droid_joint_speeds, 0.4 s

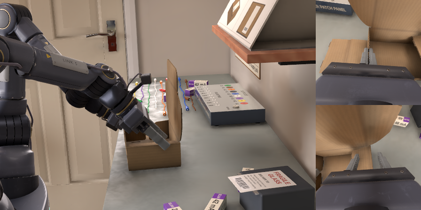R joints -20 14 11 110 -64 42 68, 509 -100 73, 67 -1 -74, -2 -100 1, 56. L joints -62 16 -36 128 -104 28 114, 479 101 36, 82 -1 -58, -1 -100 0, 2. Torso joints 288. Base. Camera 402 -1260 483, 8 96 -26, 99 -10 -5

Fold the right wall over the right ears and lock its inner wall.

[0.07, 0.03, -0.11, 0.17, -0.25, -0.22, 0.21, 0.49, 0.00, 0.00, 0.00, 0.00, 0.00, 0.00, 0.00, 1.00, 0.000, 0.000, 0.000, 0.000]
